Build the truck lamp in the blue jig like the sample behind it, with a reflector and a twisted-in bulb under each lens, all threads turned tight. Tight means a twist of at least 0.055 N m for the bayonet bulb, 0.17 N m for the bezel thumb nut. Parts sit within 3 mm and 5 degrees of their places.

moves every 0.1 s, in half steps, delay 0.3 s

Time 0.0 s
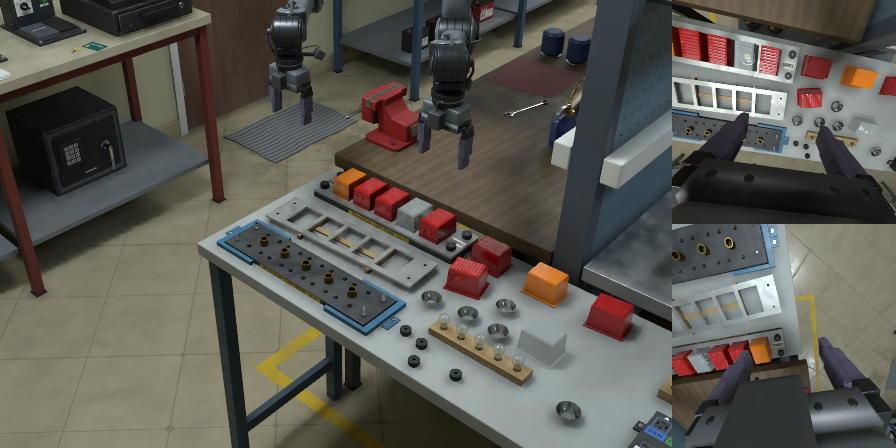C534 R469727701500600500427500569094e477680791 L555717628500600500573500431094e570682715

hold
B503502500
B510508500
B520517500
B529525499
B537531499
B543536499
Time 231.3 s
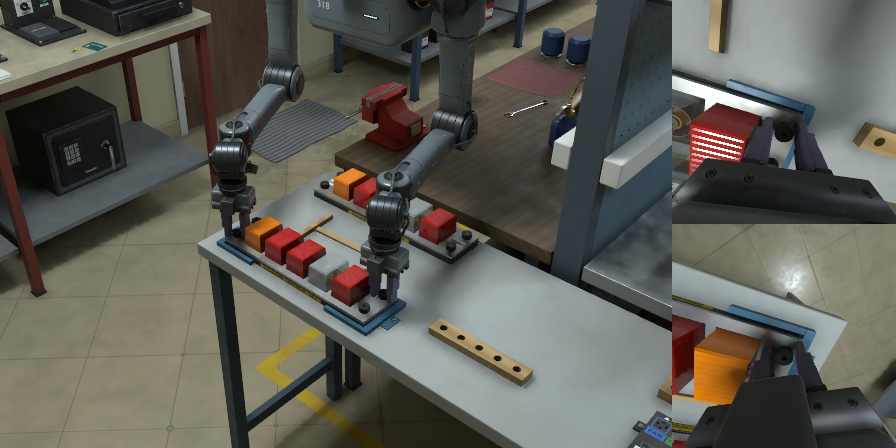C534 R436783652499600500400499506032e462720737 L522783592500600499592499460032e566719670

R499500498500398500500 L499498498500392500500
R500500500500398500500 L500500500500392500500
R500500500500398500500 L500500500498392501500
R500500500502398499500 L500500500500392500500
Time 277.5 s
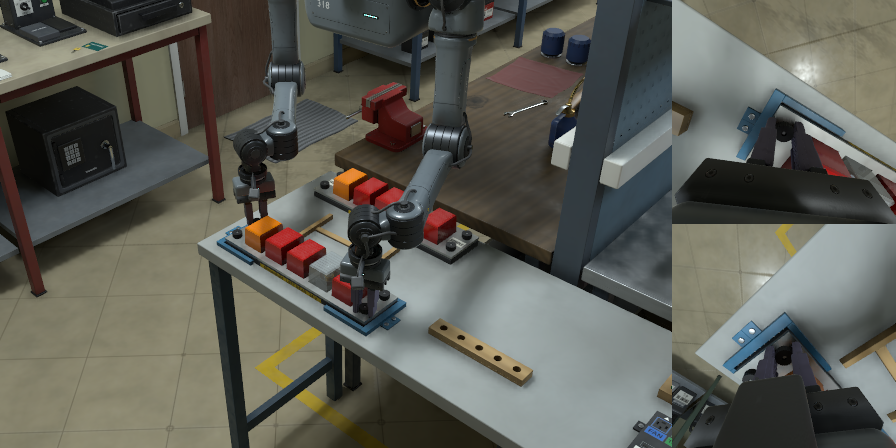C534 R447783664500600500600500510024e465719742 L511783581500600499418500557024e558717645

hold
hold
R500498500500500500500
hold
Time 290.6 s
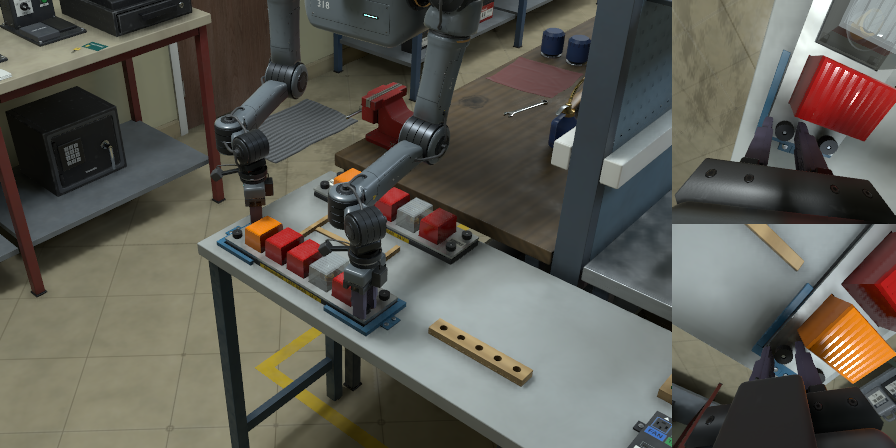C534 R447782664500600500533500405032e464719742 L511783580500600500536500593032e547717652

R499500498500392500500e501500502 L497500499498392501500e497500499
R500500500500392500500e500500500 L501500502500392500500e502500499
R503500501500390500500e499500498 L503500501500390500500e502500499
R500500500500392500500e497500495 L502500499500390500500e501500502
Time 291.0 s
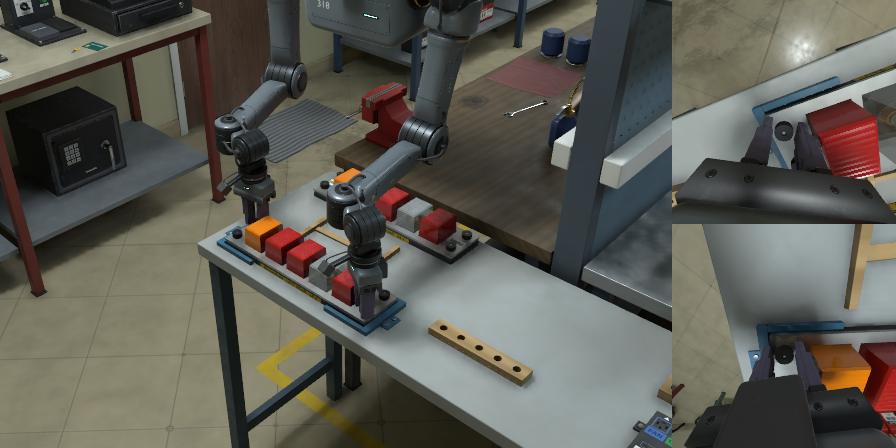C534 R447783664500600500592500460032e465720742 L511782580501600499456501590032e546717652

R498500501500416500500 L500500500500416500500e501500502
R499500498500460500500e499502496 L500500500500460500500
R499500498500490500500
hold
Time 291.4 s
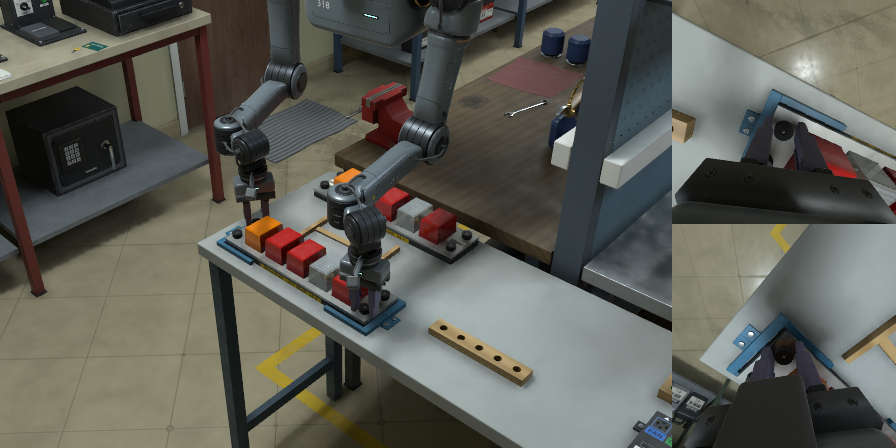C534 R447783664500600500594500534032e464719741 L512783581501600500406501534032e547717652

hold
R500500500500502500486 L498500501500500500486
hold
R500500500500500500500 L500500500
hold
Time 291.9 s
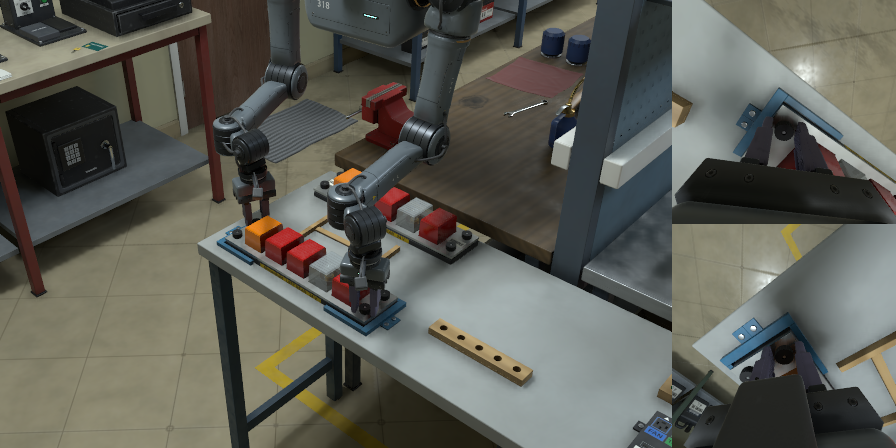C534 R447783664500600500592500538032e464720741 L512782580501600500405501530032e547718651

hold
hold
R500500500500524500500 L500500500500526500500
R500500500500568500493 L500500500500570500492
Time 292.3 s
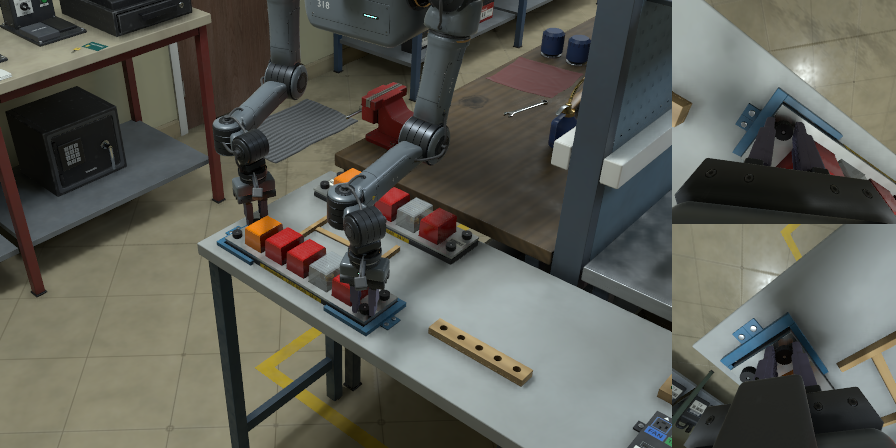C534 R447783664500600500593500538024e464720741 L512783580501600500405501530024e547718651

R500500500500600500500 L500500500500598500500
R500500500500608500500 L500500500500608500500
R501500502500608500504 L500500500502610499500
R501500502500608500500 L501500502502610499500
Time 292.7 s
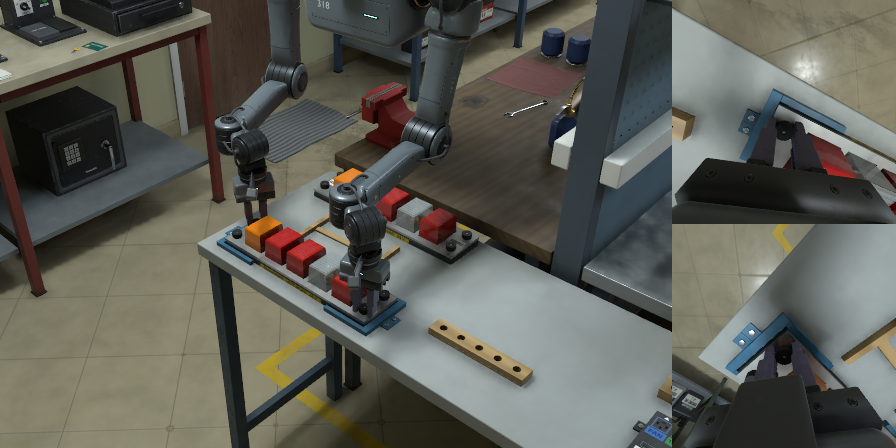C534 R447783664500600500600500505024e465719744 L512783580501600500420501560024e550718653

R500500500500608500500 L501500502502610499500
R500500500500610500500 L501500502502610499500
R500500500500608500500 L501500502502610499500
R501500502500608500500 L501500502502608499500
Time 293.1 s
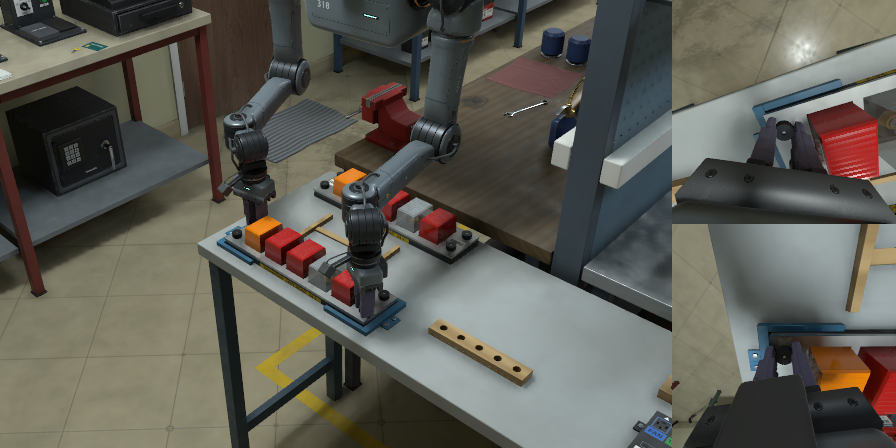C534 R447783664500600500571500430024e467719748 L511783580501600499491501600024e555719656

R501500502500608500500 L501500502502608499500
R501500502500608500500 L500500500502608499500
R501500502500608500500 L500500500501608497500
R500500500500608500500 L503500501501608497500
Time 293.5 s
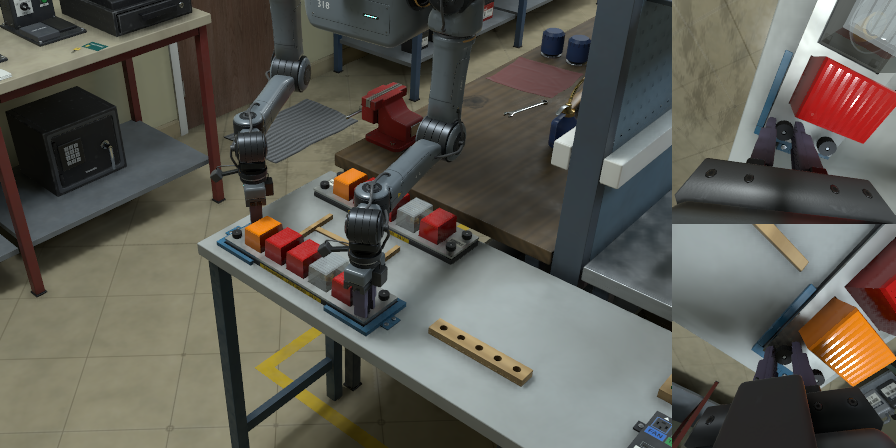C534 R447783664500600500495500400024e467719751 L511783580500600499568501574024e558719658

R500498500500608500500 L503500501501608497500
R500498500500608500500 L502500499501608497500
R500498500500608500500 L502500499501608497500
R500498500500608500500 L502500499501608497500
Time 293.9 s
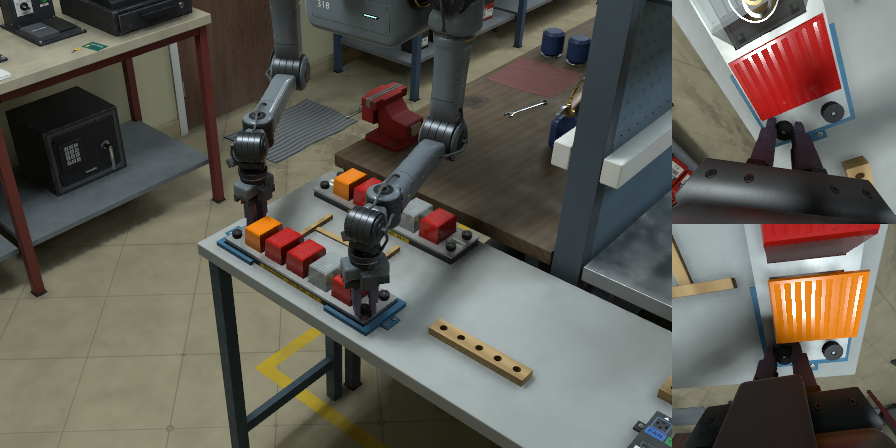C534 R447783664500600500423500436024e466719752 L511783580500600498600500500024e558719658

R501498502500608500500 L502500499499608496500
R501498502500608500500 L502500499499608496500
R501498502500608500500e495502482 L502500499501608497500e499496469
R501498502500608500500 L502500499499608498500
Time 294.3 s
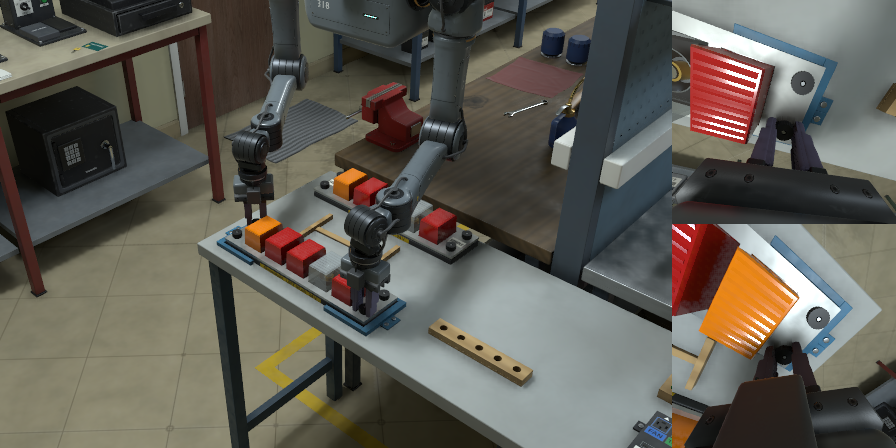C534 R447783664500600500401500514024e465719751 L511783581499600499567500426024e558719656

R502498499500608500500 L503500498499608498500
R502498499500608500500 L503500498501608497500
R502498499500610500500 L501500497501610497500
R500500500500610500500 L499500498500610500500e503494472
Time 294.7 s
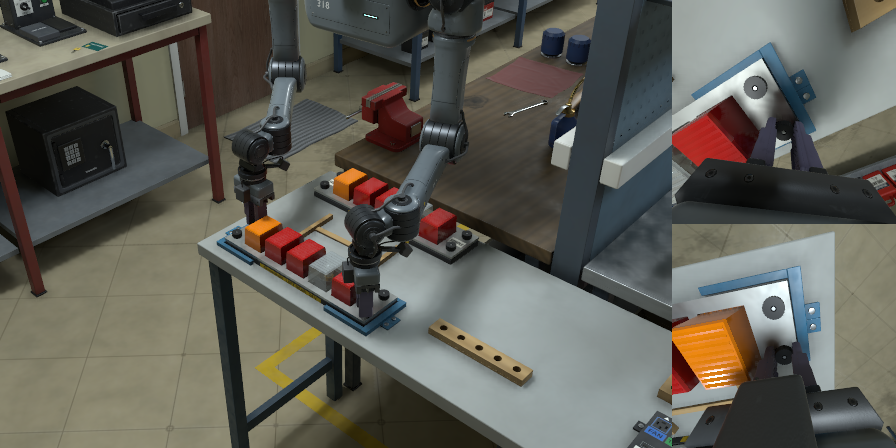C534 R447783664500600500443500582024e464719747 L511783581500600499491499400024e558718650

R500500500500608500500e501502483 L500500500502610499504e500498488
R500500500500610500500e502500492 L498500501502610499500e496500498
R498500501500598500500e505500497 L499500503502598499500e498500501
R500500500500576500500e501500502 L501500502502578499500e498500501
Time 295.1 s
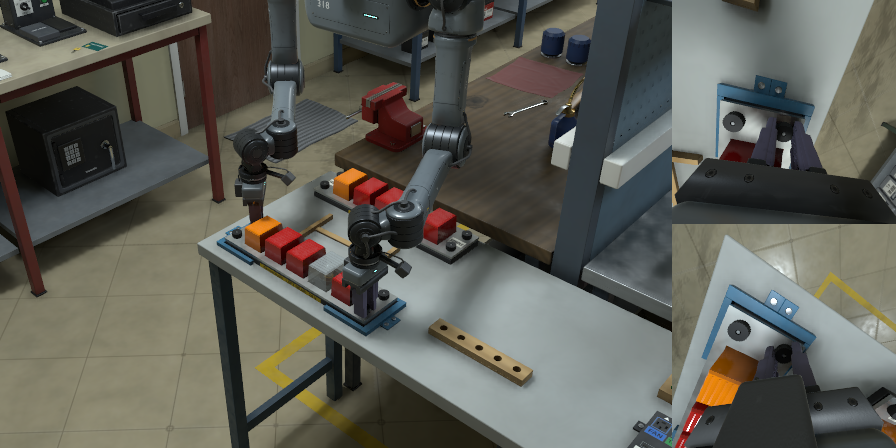C534 R447783664500600500521500598024e464720742 L512783580500600499421500438024e558717645

R500500500500562500500 L501500502502562499500e497502499
R501500502500556500500e499502503 L503500501502556499500e498502501
R502500499500556500500 L503500501502556499500e498502501
R501500502500556500500e502500499 L503500501499556498500e500500500
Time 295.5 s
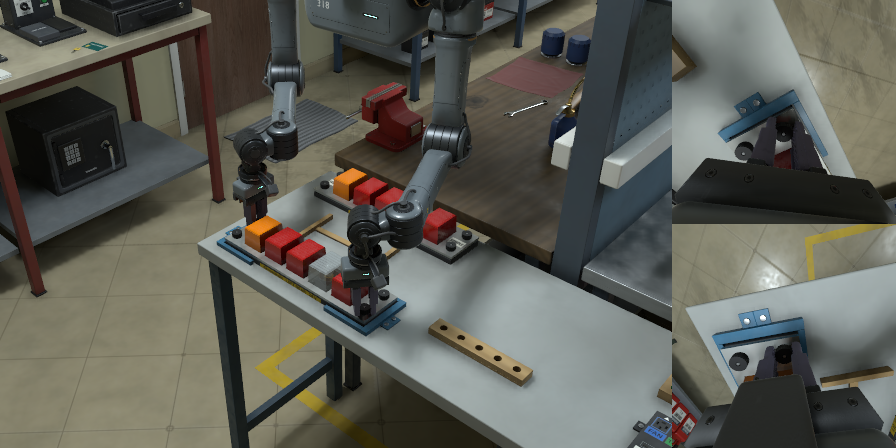C534 R447783664500600500577500564023e464719741 L511783580500600500400500501023e558717645

R502500499500556500500e501502502 L503500501499556498500e502502499
R501500502500556500500 L503500501502556499500e499500498
R501500502500556500500e501500502 L504500499502556499500e497500499
R502500499500556500500e499500506 L504500499501556497500e501500497
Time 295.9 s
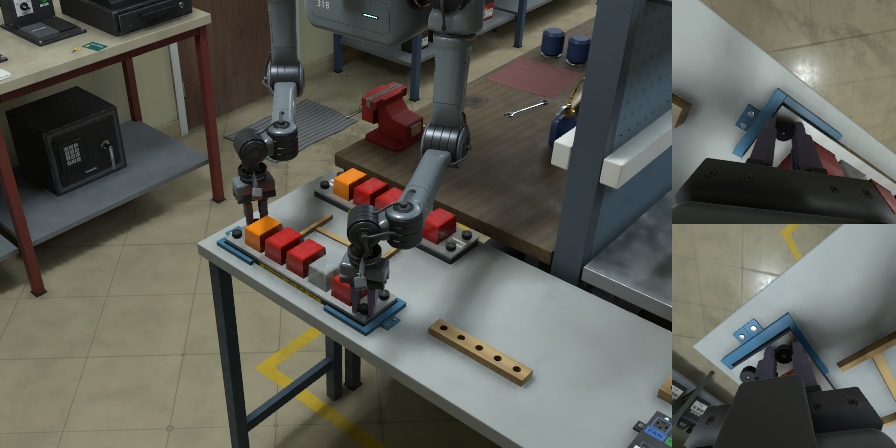C534 R447783664500600500596500527025e464720742 L511783580500600499409501541024e558717645

R503500501500554500500 L504500499499554498500e503500493
R502500499500556500500e501500502 L504500499501556497500e502498492
R502500499500546500500 L503500498501546497500
R501500502500522500500
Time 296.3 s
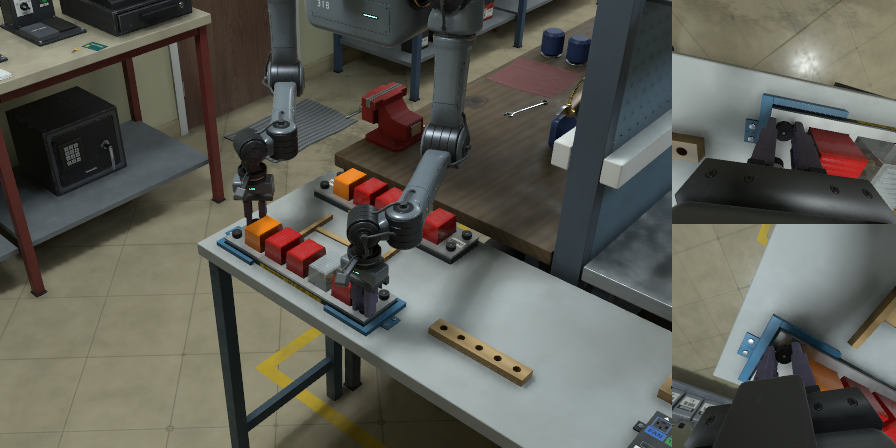C534 R447783664500600500599500486023e464720742 L511783581500600500433501574023e558717645

L503500498500506500500
hold
hold
R502500499500502500510 L503500498500500500510
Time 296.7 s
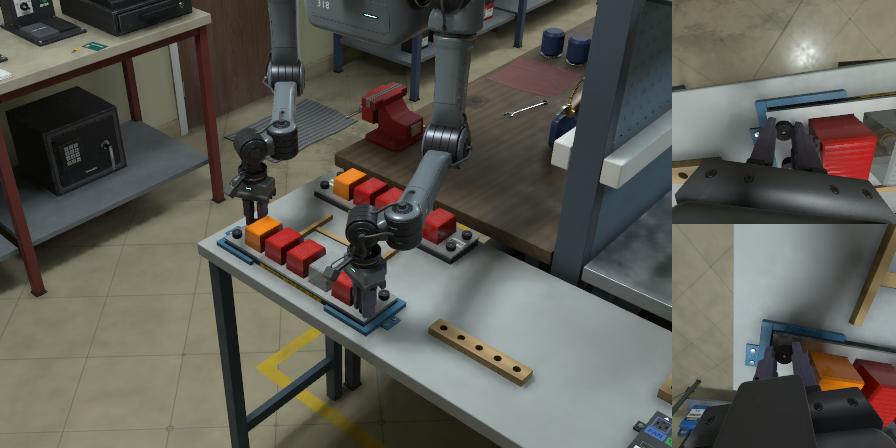C534 R447782664500600500593500462024e464719742 L511783581501600500453501588024e558717643

R502500499500502500508 L503500498500500500508
hold
hold
hold
R500500500
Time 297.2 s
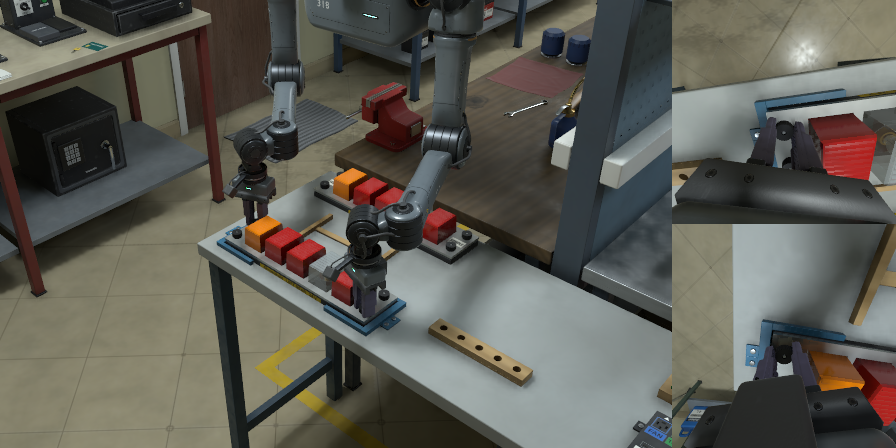C534 R447782664500600500592500462029e464719742 L511783581501600500454500589024e558717643

R498500501500476500500 L498500501500478500500
R498500501500432500500 L498500501498440501500
R501494502500404500500 L498500501498414501500
R500484500500398500500 L500500500500406500500
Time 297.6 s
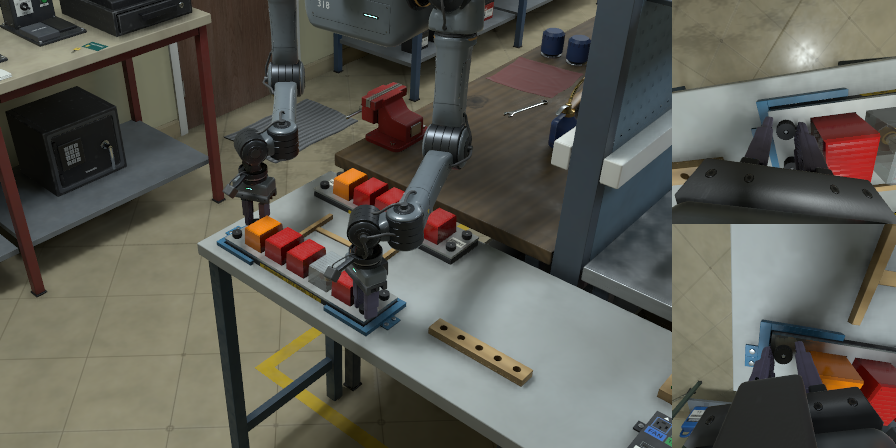C534 R447782664500600500595500468032e464719742 L512783580501600500448500586032e558717644

R494478494500396500500 L498494501500406500500
R486480485500396500500 L498482501497406499500
R478486476499396498500 L504478507497406499500
R473494470499396498500 L512478511498406501500
